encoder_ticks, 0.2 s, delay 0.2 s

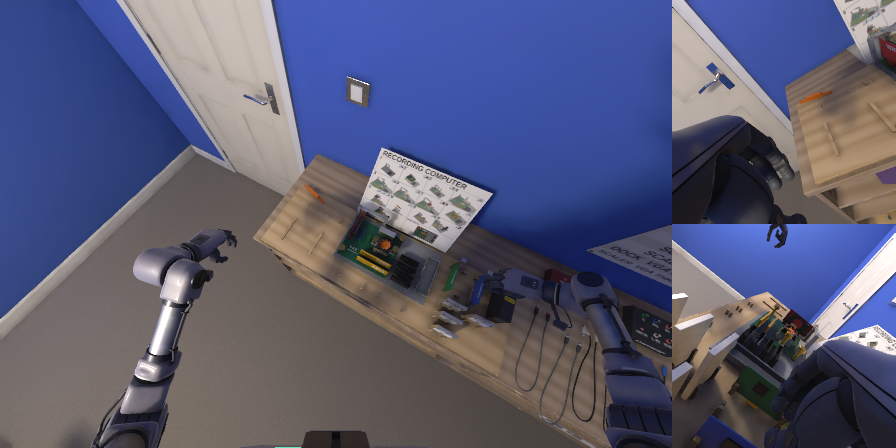R joints -6 56 66 112 -71 -100, 336 -535 134, 11 17 -98, 47 86 20, 16, tips 15 31 124, 22 62 125, 5 62 125, -11 40 66, -27 37 60. L joints -8 30 123 31 -73 2, 431 341 245, 0 0 -100, -97 26 0, 32, tips 15 -23 124, 23 -71 125, 5 -70 125, -11 -40 66, -27 -38 59. Torso joints 776. Base. Head 0 66. Camera 220 0 926, 41 0 -91, 0 -100 0
1976,2686,2802,3325,1237,912,16,15,31,124,22,62,125,5,62,125,-11,40,66,-27,37,60,1952,2387,3445,2396,1217,2065,32,15,-23,124,23,-71,125,5,-70,125,-11,-40,66,-27,-38,59,776,0,0,2048,2049,2796

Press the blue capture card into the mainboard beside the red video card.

1997,2668,2773,3302,1222,900,16,15,31,124,22,63,125,5,63,125,-12,40,66,-27,37,60,1952,2387,3445,2396,1217,2065,32,16,-23,124,22,-70,125,5,-71,125,-12,-40,65,-27,-38,59,776,0,0,2048,2050,2796
